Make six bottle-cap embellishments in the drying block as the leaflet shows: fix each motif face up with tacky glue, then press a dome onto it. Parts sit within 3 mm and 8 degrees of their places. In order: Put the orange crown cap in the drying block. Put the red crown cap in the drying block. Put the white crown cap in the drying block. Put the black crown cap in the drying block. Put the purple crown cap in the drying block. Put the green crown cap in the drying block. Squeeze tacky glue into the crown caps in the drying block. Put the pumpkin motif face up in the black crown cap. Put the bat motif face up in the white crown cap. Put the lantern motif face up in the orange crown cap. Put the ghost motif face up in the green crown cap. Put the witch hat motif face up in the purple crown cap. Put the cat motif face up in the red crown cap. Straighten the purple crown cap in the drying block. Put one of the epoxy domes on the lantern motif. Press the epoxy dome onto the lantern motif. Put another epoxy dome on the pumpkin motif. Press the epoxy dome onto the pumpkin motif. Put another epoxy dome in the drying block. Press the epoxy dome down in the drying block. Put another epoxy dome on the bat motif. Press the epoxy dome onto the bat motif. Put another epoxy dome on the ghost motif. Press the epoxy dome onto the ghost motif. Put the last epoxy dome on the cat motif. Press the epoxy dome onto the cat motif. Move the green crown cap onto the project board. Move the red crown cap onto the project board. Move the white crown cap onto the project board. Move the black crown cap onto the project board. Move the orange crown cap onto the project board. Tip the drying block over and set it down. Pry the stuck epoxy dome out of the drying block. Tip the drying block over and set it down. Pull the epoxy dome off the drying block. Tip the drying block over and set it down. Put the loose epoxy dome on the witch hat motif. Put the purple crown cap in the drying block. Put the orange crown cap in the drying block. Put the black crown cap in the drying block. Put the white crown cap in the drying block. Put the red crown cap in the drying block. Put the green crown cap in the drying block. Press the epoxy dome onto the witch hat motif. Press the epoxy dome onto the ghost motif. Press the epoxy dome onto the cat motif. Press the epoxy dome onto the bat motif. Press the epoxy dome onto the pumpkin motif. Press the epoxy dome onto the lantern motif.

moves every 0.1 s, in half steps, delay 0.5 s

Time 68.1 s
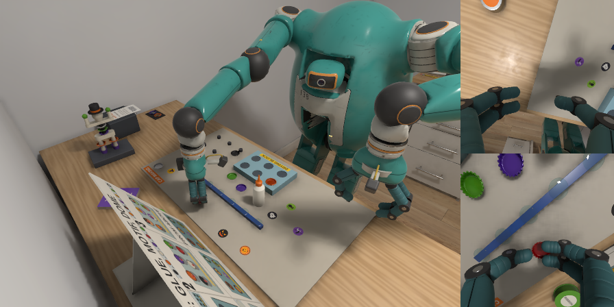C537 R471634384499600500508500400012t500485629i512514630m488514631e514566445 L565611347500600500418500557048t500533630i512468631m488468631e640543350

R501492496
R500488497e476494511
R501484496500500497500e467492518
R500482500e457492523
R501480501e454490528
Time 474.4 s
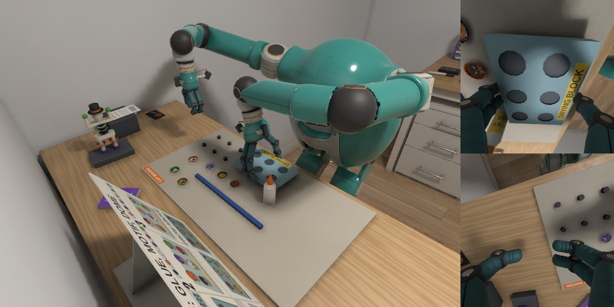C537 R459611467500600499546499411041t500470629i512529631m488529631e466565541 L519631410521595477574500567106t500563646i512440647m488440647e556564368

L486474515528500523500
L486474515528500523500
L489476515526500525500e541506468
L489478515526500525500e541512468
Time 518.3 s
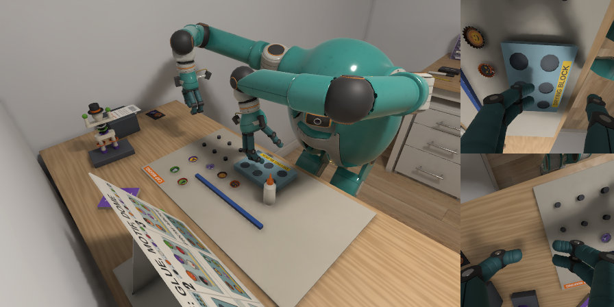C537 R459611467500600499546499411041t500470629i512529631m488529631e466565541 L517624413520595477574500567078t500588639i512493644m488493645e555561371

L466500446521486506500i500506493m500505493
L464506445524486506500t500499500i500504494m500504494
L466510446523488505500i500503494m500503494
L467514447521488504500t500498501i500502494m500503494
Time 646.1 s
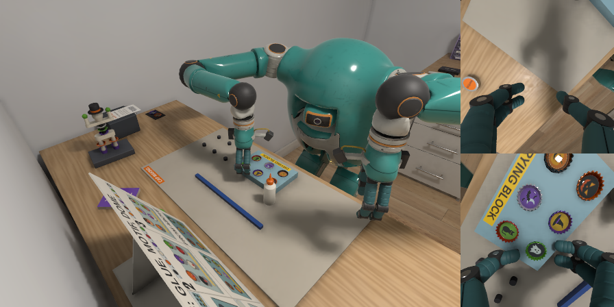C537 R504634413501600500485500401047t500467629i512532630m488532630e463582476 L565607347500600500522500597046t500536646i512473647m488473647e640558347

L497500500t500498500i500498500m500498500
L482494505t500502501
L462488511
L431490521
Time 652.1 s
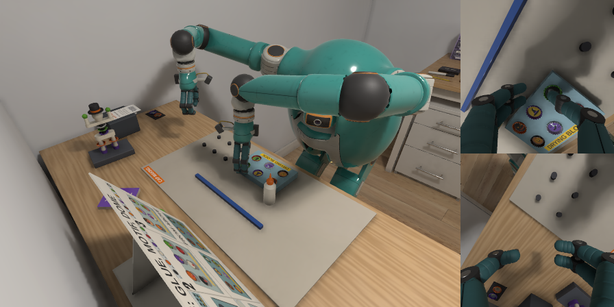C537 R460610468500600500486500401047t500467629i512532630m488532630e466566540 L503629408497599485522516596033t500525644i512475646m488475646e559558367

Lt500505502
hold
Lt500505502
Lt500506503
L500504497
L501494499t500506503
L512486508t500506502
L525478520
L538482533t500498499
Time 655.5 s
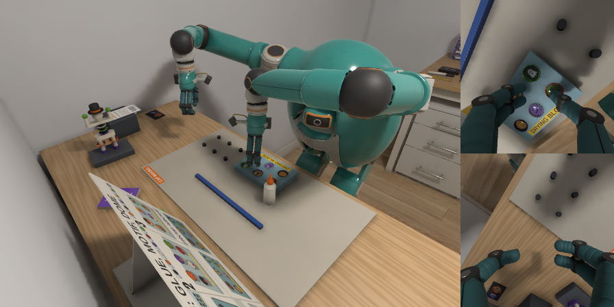C537 R459611467500600500486500401047t500467629i512532630m488532630e466566540 L514626415497599485522516596038t500530647i512475646m488475646e563555365

L501516499
L500516500
L500516500
hold
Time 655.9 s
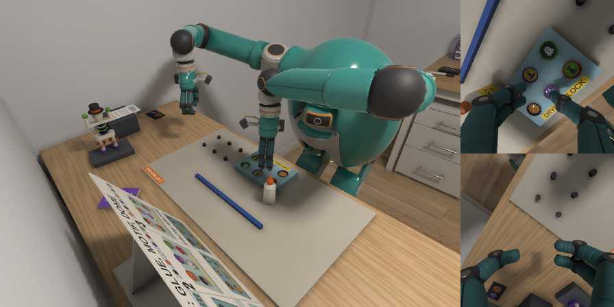C537 R460611467500600500486500401047t500467629i512532630m488532630e466565541 L521626407496599485522516596035t500527646i512475646m488475646e570554359

hold
hold
R499500499 Lt500503502
Lt500504502
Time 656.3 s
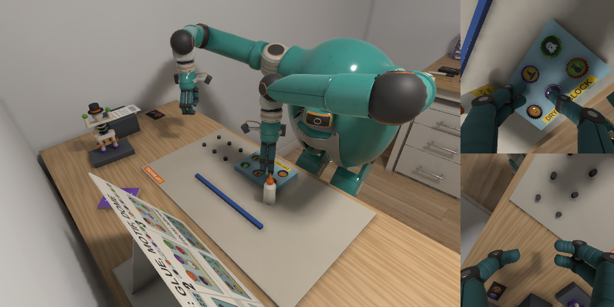C537 R460610467500600500486500401047t500467629i512532630m488532630e466565541 L521629407496599485522516596033t500525645i512475646m488475646e570555358

hold
Lt500505502
Lt500505502
Lt500505503
L498502496
L500494494t500506503
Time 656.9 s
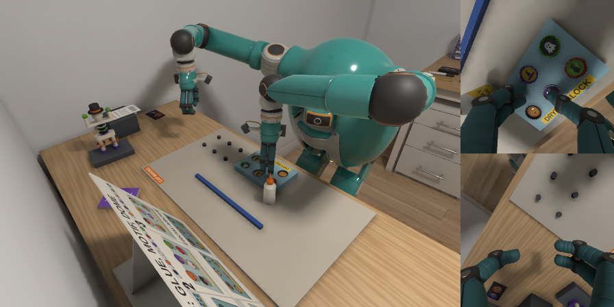C537 R459610467500600500486500401047t500467629i512532630m488532630e466565541 L522629407496599485522515596032t500524644i512475646m488475646e570556358

L511484485
L523478475
L537484463t500498499
L542496455t500497498
L531506466t500497498
L515514484
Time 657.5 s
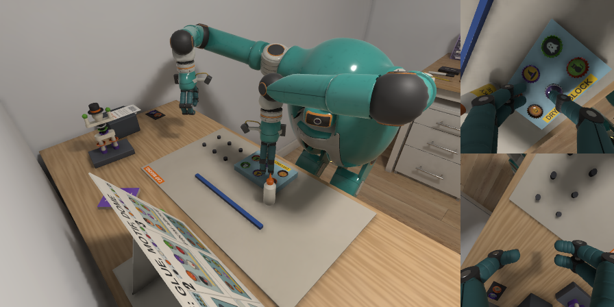C537 R459611467500600500486500401047t500467629i512532630m488532630e466565540 L522627405497599485522516596037t500529647i512475646m488475646e571555358

L504518496e501502499
L500518500
L500516500
L500514500
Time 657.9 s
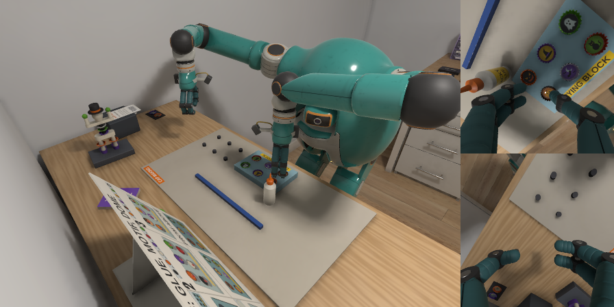C537 R459610467500600500486500401047t500467629i512532630m488532630e466565541 L530625397496599484522516596035t500527646i512475646m488475646e580554353

hold
L500510497
hold
Lt500502502
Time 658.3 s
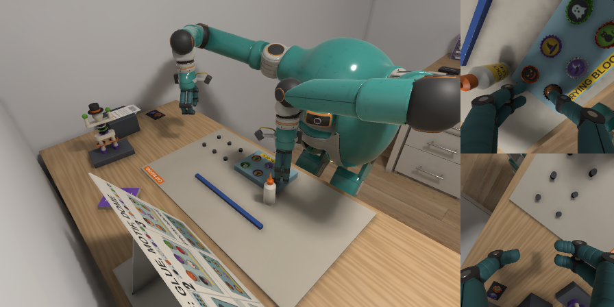C537 R459610467500600500486500401047t500467629i512532630m488532630e466565541 L531629397496599484522516596034t500526645i512475646m488475646e582555351

Lt500503502
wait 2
L500500497t500504502
L498490496499496499500
L498480493499480499500
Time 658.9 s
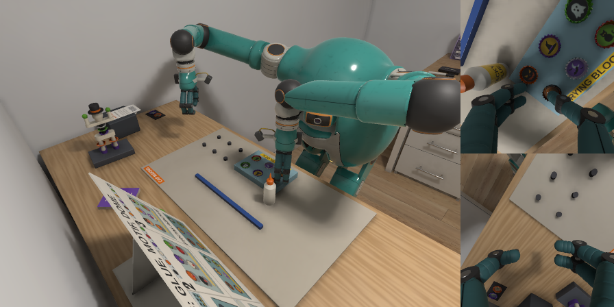C537 R459610467500600500486500401047t500467629i512532630m488532630e466565541 L531629397496599485522515596032t500524645i512475646m488475646e582556351

L495476490499460501500t500501500
L494484486499440501500t500499499
L494494483500424500500t500498499e496488507
L494500483499418499500
L492500485499420499500
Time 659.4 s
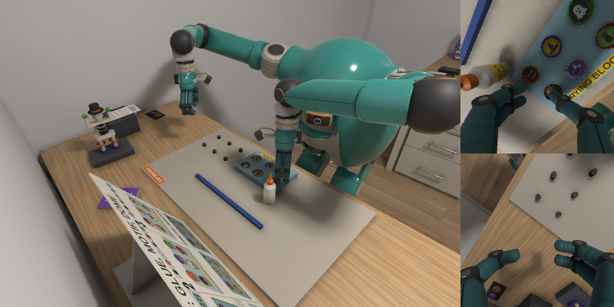C537 R459610467500600500486500401047t500467629i512532630m488532630e466565540 L530627396498599485516515597036t500528647i512475646m488475646e582554351

L490500485500438500500
L487502485499458501500
L488508489499480501500
L494514495500494500500
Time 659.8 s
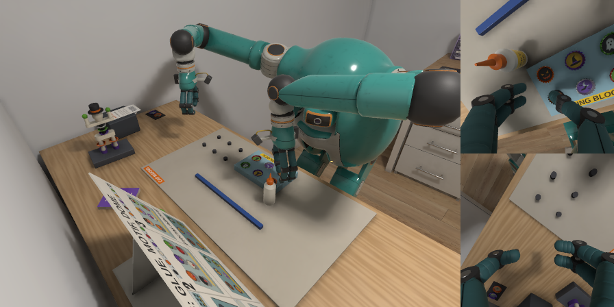C537 R459610467500600500486500401047t500467629i512532630m488532630e466565541 L529625393506599485464516592035t500527646i512475646m488475646e581552353

L499518499
L500520500
L500518500
L500514500
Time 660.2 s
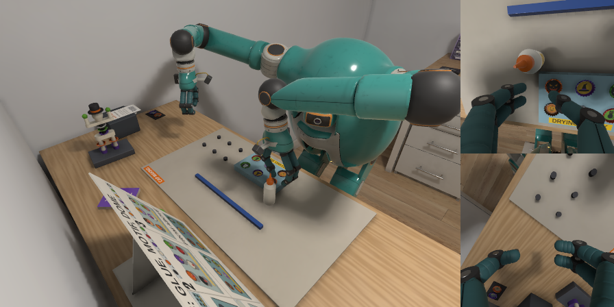C537 R459610467500600500486500401047t500467629i512532630m488532630e466565541 L527626390510599488435516575034t500526646i512475646m488475646e580553353

L501514499
Lt500503501
hold
Lt500504502
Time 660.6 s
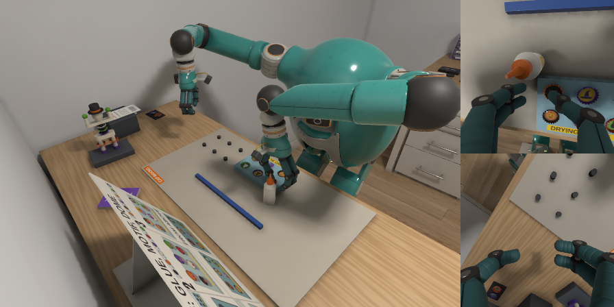C537 R459610467500600500486500401047t500467629i512532630m488532630e466565541 L527629390510599488435516574033t500525645i512475646m488475646e579555353

Lt500505502
hold
Lt500506502
Lt500506502
L503510497t500506503
L503504497t500507503
L503496497t500507503e497490506
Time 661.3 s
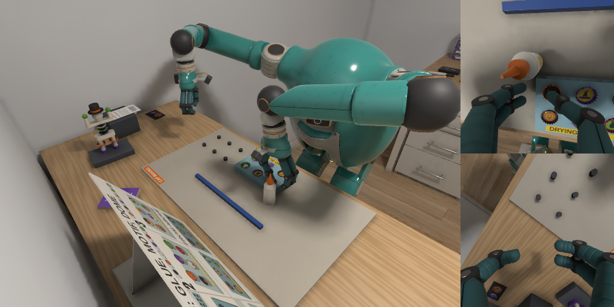C537 R459610467500600500486500401047t500467629i512532630m488532630e466565541 L526629390509599489435515575032t500524644i512475646m488475646e579555352

L501488499
L500480500
L500470500t500498499
L501464499t500496498
L509452487500498500500
L523442472501494501500
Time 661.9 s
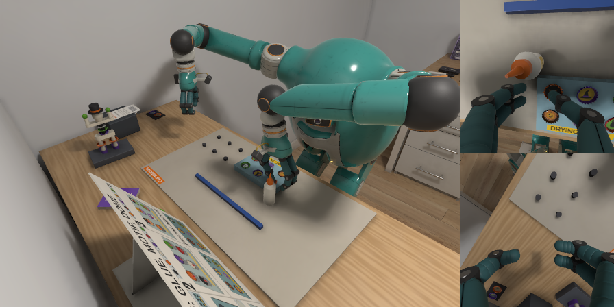C537 R459610467500600500486500401047t500467629i512532630m488532630e466565540 L527628389510599488435515575036t500528647i512475646m488475646e580554353

L544448450503492506500t500499500
L564462431504488507500e605492470
L575480420506486505500e619500472
L578494414506486505500
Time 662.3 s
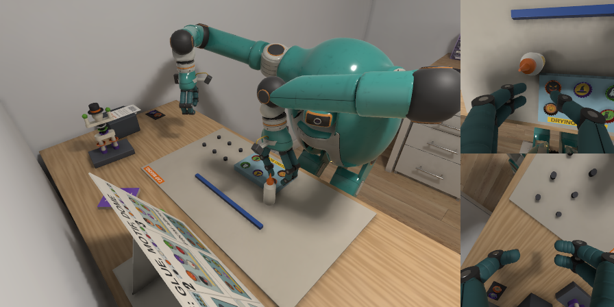C537 R459610467500600500486500401047t500467629i512532630m488532630e466565541 L527621389510599488435516575036t500528646i512475646m488475646e583550353

L578500414506486505500
L576500415506486505500
L575500417506486505500
L568500424506486505500
